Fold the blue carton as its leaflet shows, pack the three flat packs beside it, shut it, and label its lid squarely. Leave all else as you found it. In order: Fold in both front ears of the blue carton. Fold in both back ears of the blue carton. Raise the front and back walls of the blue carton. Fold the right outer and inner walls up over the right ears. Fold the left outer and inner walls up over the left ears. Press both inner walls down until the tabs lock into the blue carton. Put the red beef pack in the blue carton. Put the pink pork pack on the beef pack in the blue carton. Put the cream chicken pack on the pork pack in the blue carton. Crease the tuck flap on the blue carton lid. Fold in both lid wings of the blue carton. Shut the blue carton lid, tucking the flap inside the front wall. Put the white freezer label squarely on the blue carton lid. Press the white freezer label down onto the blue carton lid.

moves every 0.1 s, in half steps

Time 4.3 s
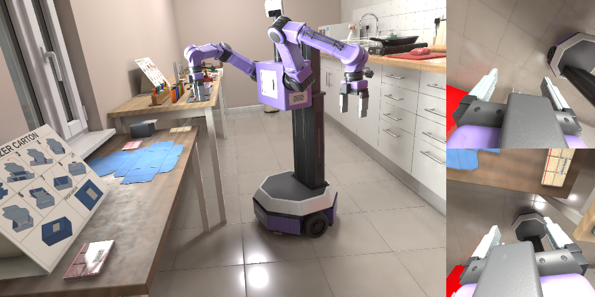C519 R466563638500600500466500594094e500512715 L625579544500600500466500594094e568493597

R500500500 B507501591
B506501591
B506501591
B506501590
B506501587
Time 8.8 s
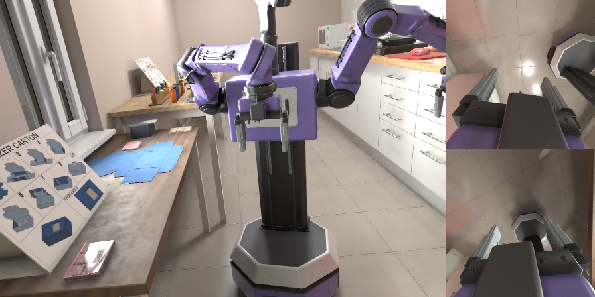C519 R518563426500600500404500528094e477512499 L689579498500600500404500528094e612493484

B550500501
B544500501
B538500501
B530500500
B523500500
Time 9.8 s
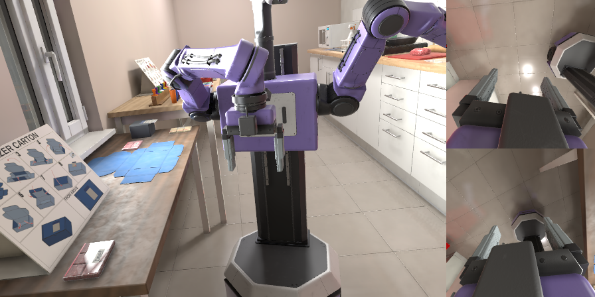C519 R511563402500600500404500528094e469512475 L681579473500600500404500528094e605493459

B502500473
R496502498 L497498497 B503500464
B503500456
L498498499 B503500448
R497500501 B504500442
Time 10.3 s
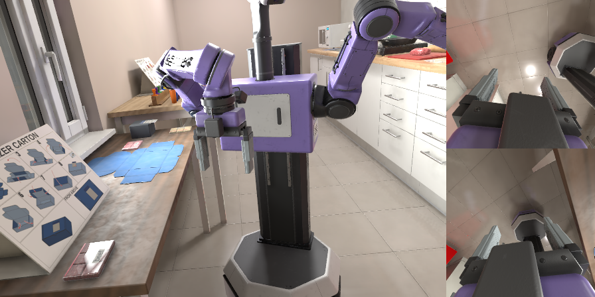C519 R493563406500600500409500540094e461512483 L672579454500600500409500541094e594493450

L498500499 B505500435
L497500497 B505500429
R497500501 B505500424
B505500420
B506500416
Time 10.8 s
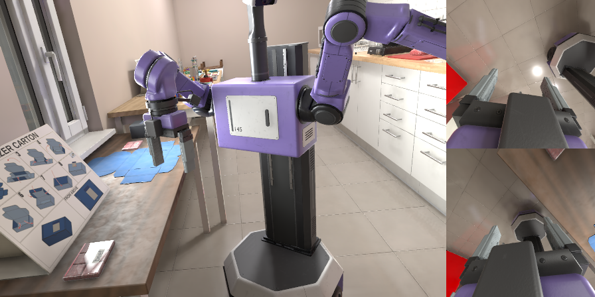C519 R461563419500600500422500562094e450512502 L646579421500600500422500562094e569493437

B506500413
R497500501 B506500412
B506500411
B506500411
B506500412
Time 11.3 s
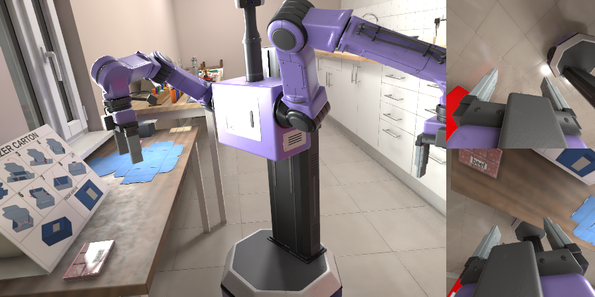C519 R428563446500600500444500583094e443512529 L604579391500600500444500583094e537493430

B506500415
B506500418
B506500422
B506500426
B505500432
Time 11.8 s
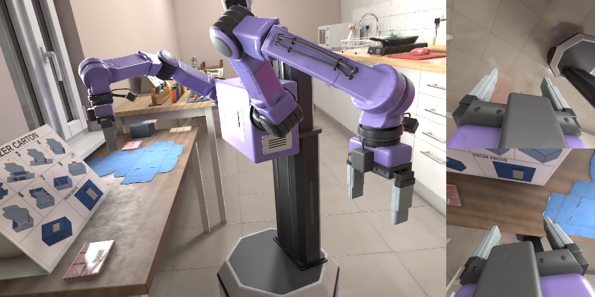C519 R406563479500600500470500595094e444512554 L560579376500600500470500595094e506493432

R501500498 B504500439
L502500501 B504500447
B504500454
L503500499 B503500462
R501500498 B502500470
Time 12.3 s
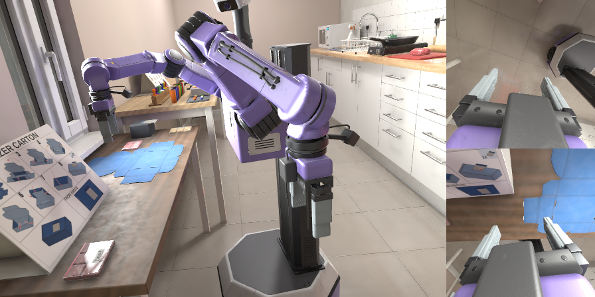C519 R397563502500600500488500599094e448512569 L530579373500600500488500599094e487493438

B501500480
L504500500 B501500489
R502498496
hold
L502500501
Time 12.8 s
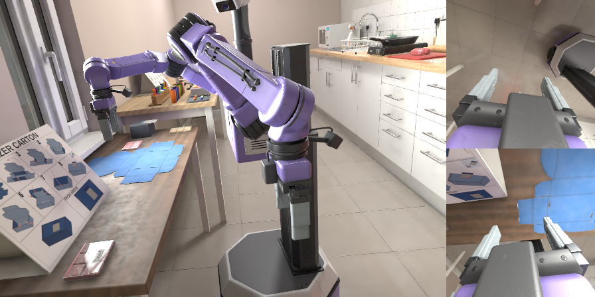C519 R396563507500600500492500600094e450512572 L524579373500600500492500600094e483493440

hold
hold
hold
B500500499
B500500490
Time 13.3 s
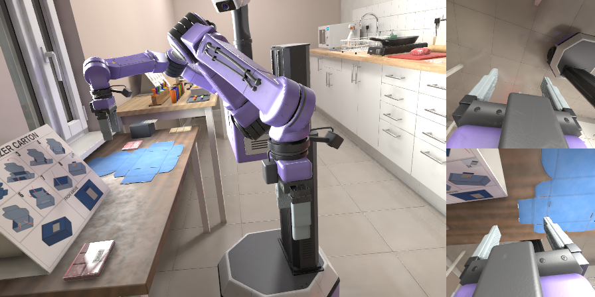C519 R396563507500600500492500600094e450512572 L524579373500600500492500600094e484493440

B500500473
R498500504 L497498501 B500500457
R498500506 B500500453
L497498503 B500500463
B500500481
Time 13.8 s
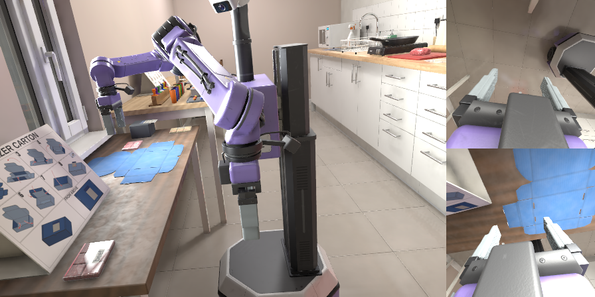C519 R395563526500600500505500600094e456512582 L503579376500600500505500600094e473493447

L503502497
R502498494
L503500499
hold
hold
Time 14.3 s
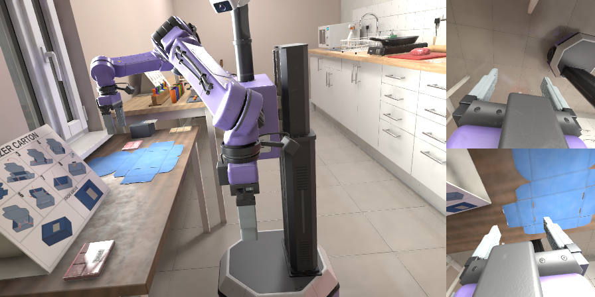C519 R395563525500600500505500600094e456512582 L504579376500600500505500600094e473493447

hold
hold
hold
R500502500500502500500
R498502499497504501500
R499506497496508500500
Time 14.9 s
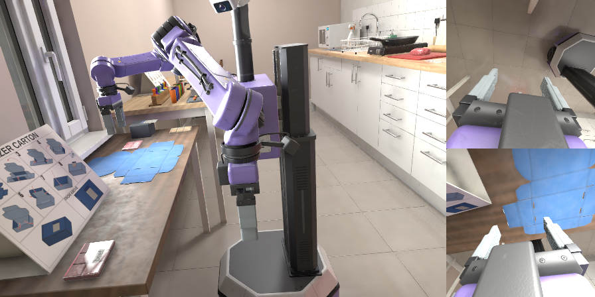C519 R395563525500600500506500600094e456512582 L504579375500600500505500600094e473493447

R498508495494514500500
R499512493491518501500
R498514490491524501500
R497518486487528501500e497502514
R498520484485534500500
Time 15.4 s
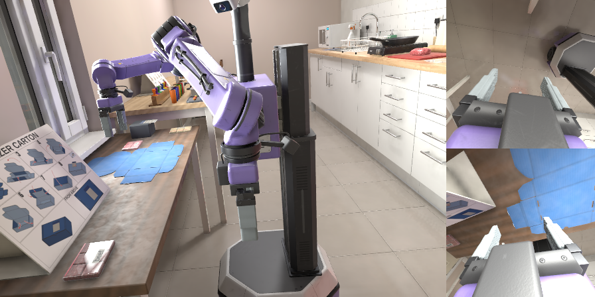C519 R394566523499600494520507598094e455513584 L504579376500600500505500600094e473493447

R497522481483538499500
R498522480480544496500
R499524476476548495500e492508525
R501524472475552492500e494508526
R502524468472558490500e495508528
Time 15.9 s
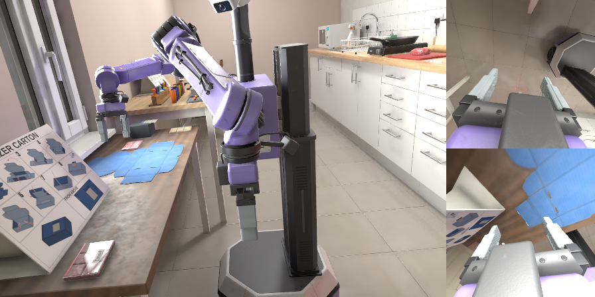C519 R394571518498598480549518585094e454514589 L504579375500600500505500600094e473493447

R504522465469562487500e493510532
R504520463466568482500e494512534
R506516459462572478500e494514536
R509512458459576472500
R510508454457578467500
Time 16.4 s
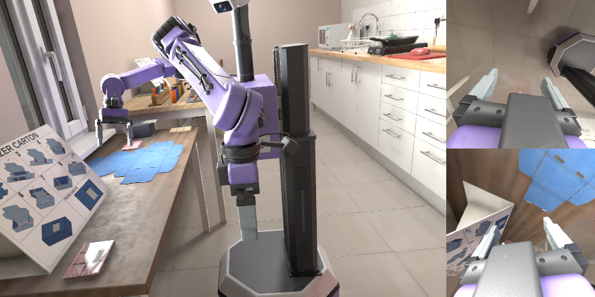C519 R395574510496591459584525547094e453517595 L504579375500600500505500600094e473493447

R511504457456582460500
R511500457452584454500
R509494458450586449500
R499484465447586450500
R477474477442584461500
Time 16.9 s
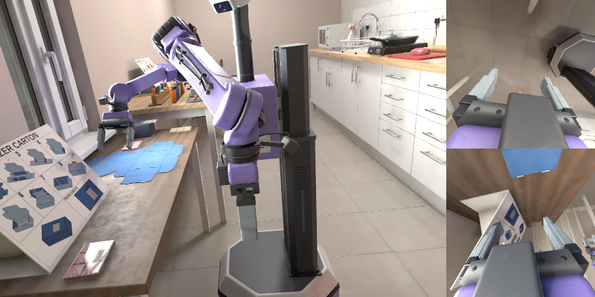C519 R396574502491575435599502488094e452521603 L504579375500600500505500600094e473493447

R442452498441576486500e506524565
R410420519436562523500e510528575
R396380537437544558500e515534584
R414344547437524584500e521532585
R454316548438506598500
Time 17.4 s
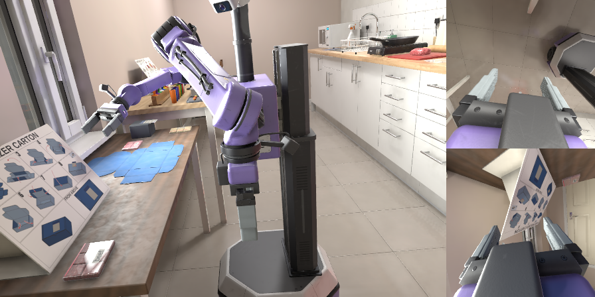C519 R380555507453536419588511453094e455526617 L504579376500600500505500600094e473493447

R509304547438486602500e531532582
R565310546442468604500e536534582
R621332548452450601500e537538578
R668372550466438598500e542538576
R697420553483428593500e546532571
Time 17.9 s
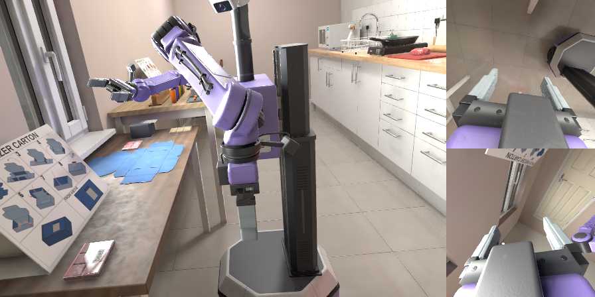C519 R396521516471476407577553463094e462531633 L504579376500600500505500600094e473493447

R708474557501424587500e548526563
R702528566520424582500e548524557
R686576574540428577500e550524553
R662618584555434572500e549524548
R633648596568442567500e549520544
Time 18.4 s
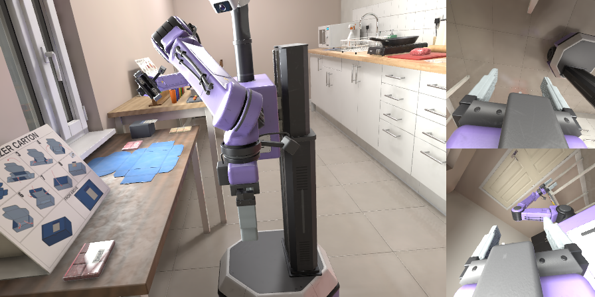C519 R433529530528494404546588508094e472537645 L504579376500600500505500600094e473493447

R601668611579452561500e549518540
R568676623587462556500e549518538
R537676636591472553500e547516532
R511666647592482549500e546518530
R491650654592490544500e545514527
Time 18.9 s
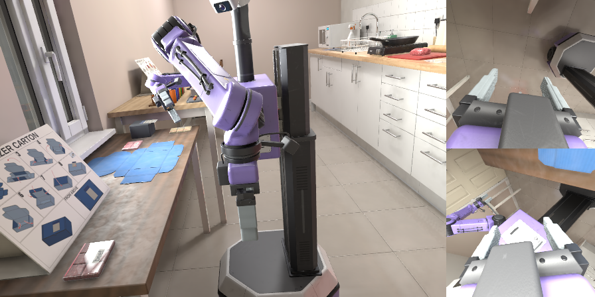C519 R445562554539556427508577563094e482541653 L504579376500600500505500600094e473493447

R474628658589498541500e542512524
R463608658585504540500e539510520
R458584656580510537500e536510517
R456564648572512534500e534512516
R459546637566514529500e528506511
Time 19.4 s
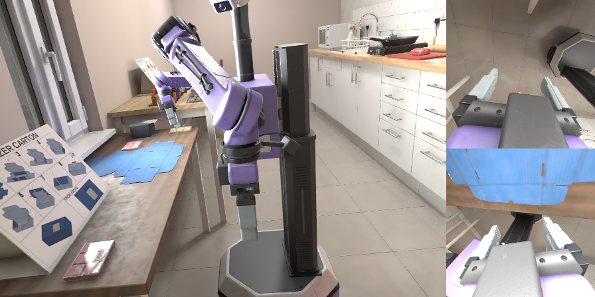C519 R438581584518593467497534594094e490543657 L504579376500600500505500600094e473493447

R462532623558514526500e524508510
R467520606549514522500
R472510588541512521500
R478504569532510517500
R484500550523508512500
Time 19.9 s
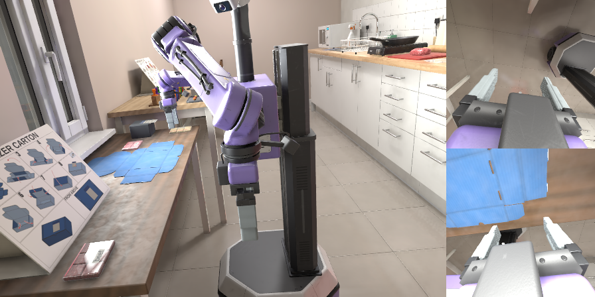C519 R433585603502600495503505600094e495544659 L504579376500600500505500600094e473493447

R489500532514504508500
R495500517507502503500
hold
hold
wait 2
Le476518496
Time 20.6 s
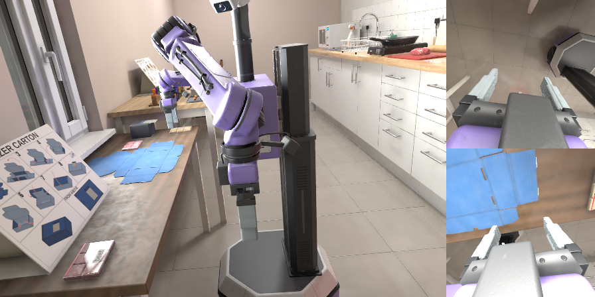C519 R432585606500600500504500600094e495544659 L504579376500600500505500600094e473493447

Le444544490
Le418572484
Le410590478
Le413602475
Le420610474
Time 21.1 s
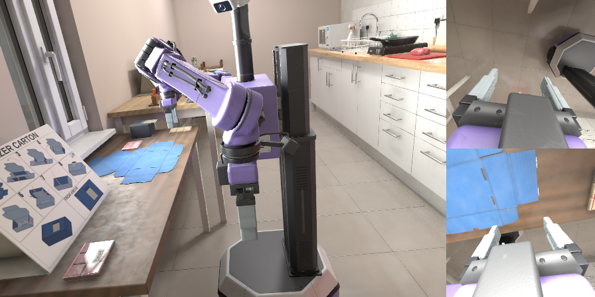C519 R432585606500600500504500600094e495544659 L504579376500600500505500600094e459506444

Le432614470
Le444616468
Le455618466
Le467618465
Le478614465
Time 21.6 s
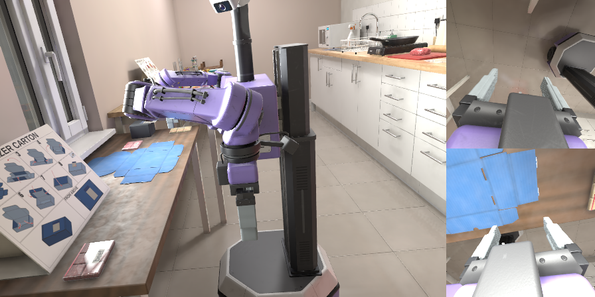C519 R432585606500600500504500600094e496544659 L504579376500600500505500600094e448528438

Le488608465
Le497604466
Le501596470
L500500500e508590471
Le513584475
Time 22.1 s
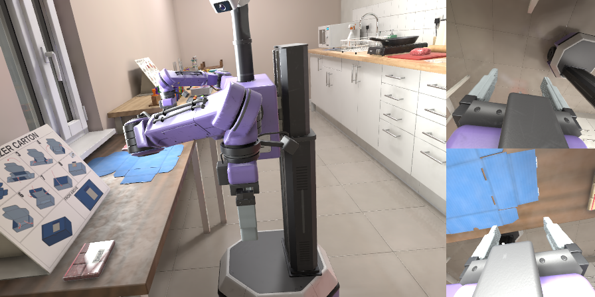C519 R432585606500600500504500600094e495544659 L504579376500600500505500600094e447548432

Le518576473
R500498500500500500460 L486502518501500498460e504568500
R500500500500500500460 L455508553504496495460e479558550
R500500500500500500460 L421512591506492490460
R499502502500500500460 L400514617507490488460
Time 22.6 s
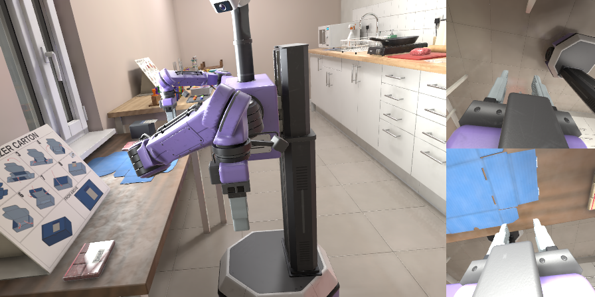C519 R432584606500600500504500600052e495544659 L499580381503600501503499600052e445562436

R499502502500500500460 L394514627508490486460
R500500500500500500477 L393514629508488486477e466516683
L392514631509488484500e484506692
L393512633511488485500e500494695
L392510635511488485500e518478693
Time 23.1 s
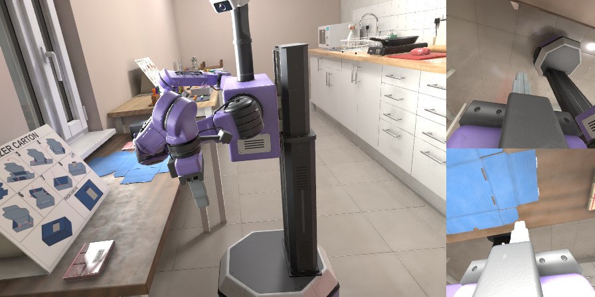C519 R432585606500600500504500600000e495544659 L478583406513599506495494600000e439566471

L403506625510490487500e529474670
L434504587506492492500e527480617
L465500548
hold
hold
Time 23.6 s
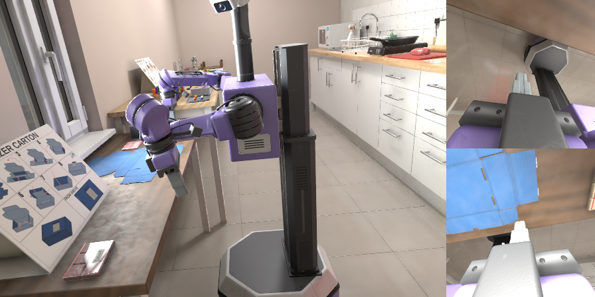C519 R432585606500600500504500600000e495544659 L466584422518598510490491599000e443563493

hold
hold
hold
L502502501503496499500
L505506504506490496500
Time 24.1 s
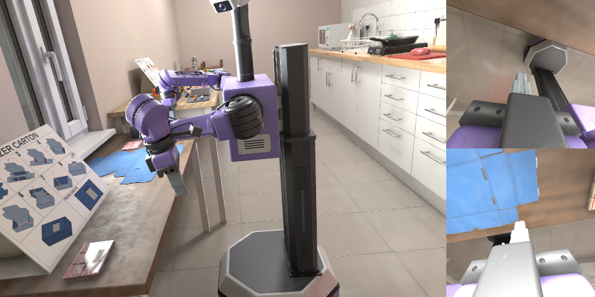C519 R432585606500600500504500600000e495544659 L466584422518598511489491599000e443562493

L511510509512482492500
L517514516518474488500
L521518524525466482500
L523520533530460475500e492446488
Re500502500 L524522542534456469500e493434486
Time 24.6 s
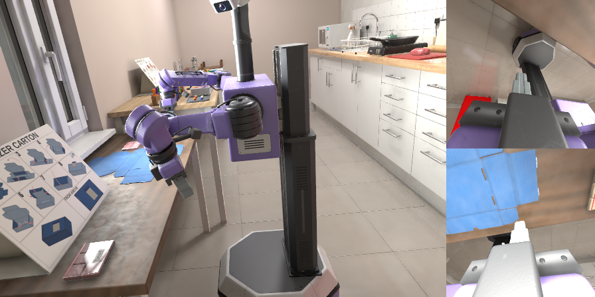C519 R432585606500600500504500600000e495544659 L469587426524592529468479592000e442557491

L524520551539454464500e495420487
L522518561542456457500e499412482
L519512569545462449500e502406484
L514504575545472443500e508404480
L507496577543484438500e515398478
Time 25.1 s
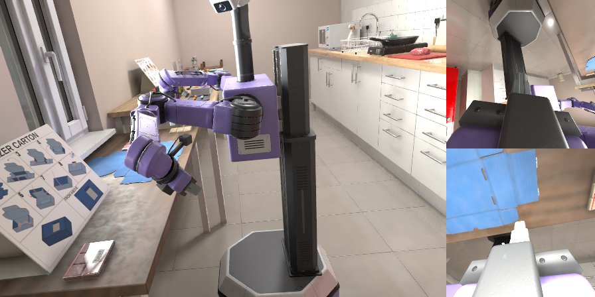C519 R432585606500600500504500600000e495544659 L473590439538569561437471572000e442540488

L502486579539496436500e523394481
L497478576533512436500e532392481
L492470572523526438500e542388483
L486462566515540443500e550388484
L480458559502552453500e559390483
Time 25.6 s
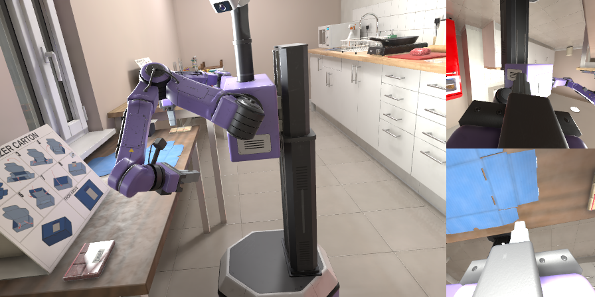C519 R432585606500600500504500600000e495544659 L472585453569534565436486575000e448519484

L474454552491562464500e566396486
L468452547481568477500e573402487
L462450540473570491500e576408488
L456448538466570503500e581416488
L453448535461566516500e581426488
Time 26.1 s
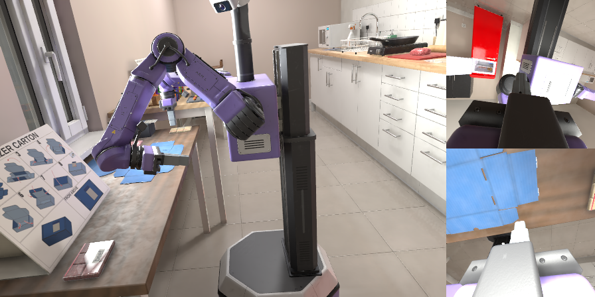C519 R432585606500600500504500600000e495544659 L465576462593531522476505597000e462500482

L451448534460560524500e580436490
L453448535461552532500e577444491
L456450534464546535500e572454493
L461452532466538536500e565462494
L464458529471532533500e556470495
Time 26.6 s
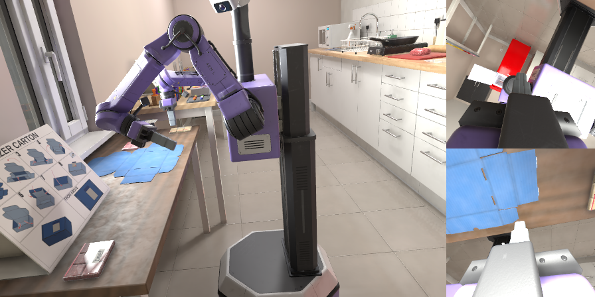C519 R432585606500600500504500600000e495544659 L456566468584550480505529596000e477489481

L472464525477524529500e545476495
R500500500 L480472518484516524500e534484497
L487482512491510516500e523488497
L493490506e512494498
Le504498500
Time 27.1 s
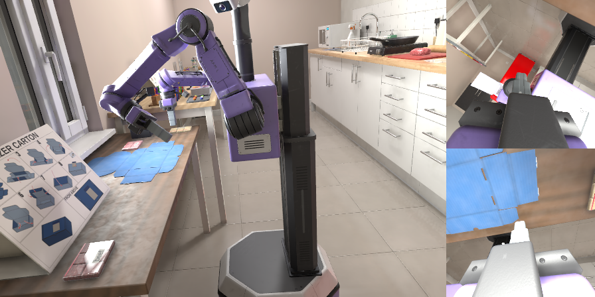C519 R432585606500600500504500600000e495544659 L453562471574558467510539592000e483486480

hold
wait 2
L500504500498502499500e495502496
L500514504494506498500e485504489
L499530508492514494500e471508481
L497546514490522494500e454516470
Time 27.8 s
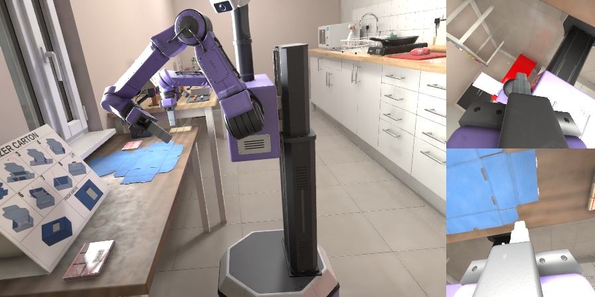C519 R432585606500600500504500600000e495544659 L453563472574557464513541590000e482486479

L493562521489532495500e440524458
L492576531491540501500e428534444
L488586545496544509500e419544434
L484590560507546520500e414556426
L477590577518542531500e413568417
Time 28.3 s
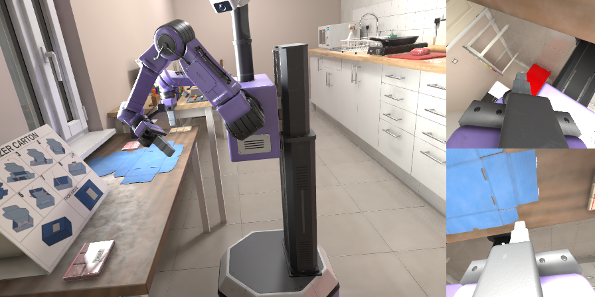C519 R432585606500600500504500600000e495544659 L451577478561555443535546582000e468493469

L472584594530536543500e417580412
L464572608541524552500e424590406
L455552620553510556500e435594406
L446530621560496559500e446598406
L438508615565484557500e459596410
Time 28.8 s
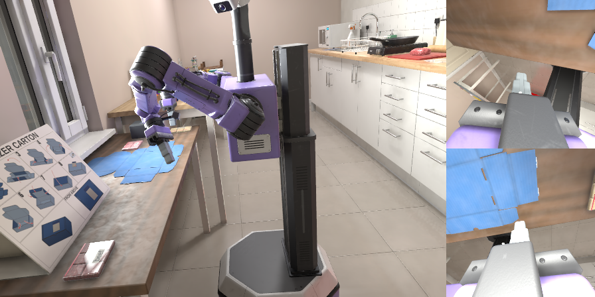C519 R432585606500600500504500600000e495544659 L444591499530583453535536586000e453510453

L432488602564474555500e472590415
L431474584559470546500e482582423
L435466564551468538500e490572435
L442468545542472530500e495558448
L456474527530478521500e500540463
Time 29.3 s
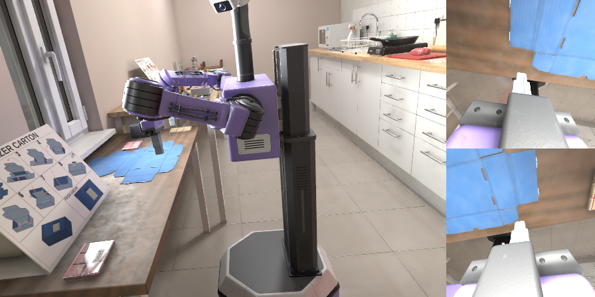C519 R432585606500600500504500600000e495544659 L431587515506599492511508599000e449525439

L472484515518486514500e501524477
hold
hold
hold
hold
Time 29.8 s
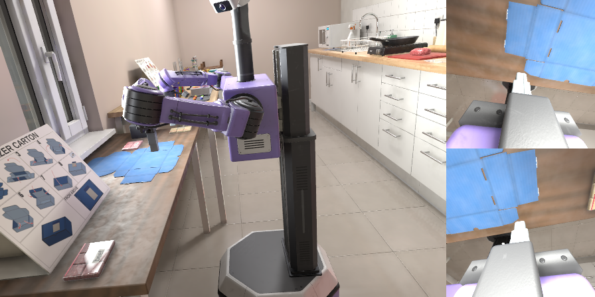C519 R432585606500600500504500600000e495544659 L428585517500600500504500600000e449528436

R503538503 L503536499
R505576509 L504572500
R506610511 L507606499e484556496
R505616513 L509614499503500499500e484564496
R505600509 L507598499e488556497
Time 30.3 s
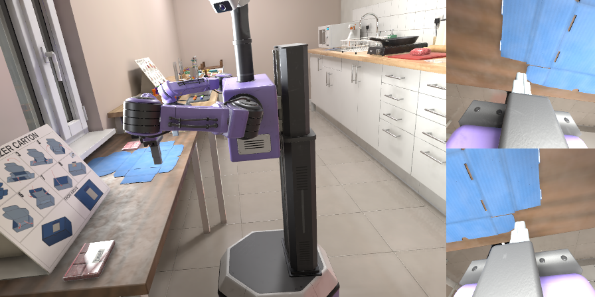C519 R433600608500600500504500600000e498548660 L429600517500600500504500600000e447535436

R505578504 L504576500502500501500e491544496
R504554502 L502554501
R501536503 L502538501
R499522502
hold
